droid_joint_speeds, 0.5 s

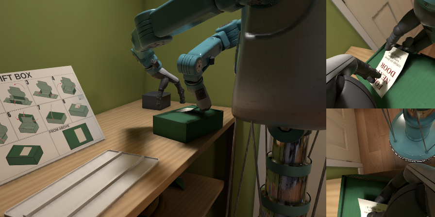R joints 72 -2 -109 86 64 -105 -47, 367 -87 919, 55 -73 -41, -54 6 -84, 6, tips 15 32 125, 15 63 125, 7 43 74. L joints 73 5 -90 49 113 -68 -70, 463 -19 923, -14 7 -99, 28 96 3, 96, tips 15 12 123, 21 -104 125, 4 -106 125. Torso joints 398. Base. Camera -241 882 1181, 62 -75 -24, -77 -64 0

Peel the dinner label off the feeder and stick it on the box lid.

[0.00, 0.00, 0.00, 0.00, 0.00, 0.00, 0.00, 0.94, 0.000, 0.000, 0.000, 0.000, 0.000, 0.000, 0.000, 0.000, 0.000, -0.12, -0.20, 0.03, -0.36, -0.03, 0.01, -0.19, 0.00, 0.000, 0.000, 0.000, 0.000, 0.000, 0.000, 0.000, 0.000, 0.000, 0.000, 0.000, 0.000, 0.000]
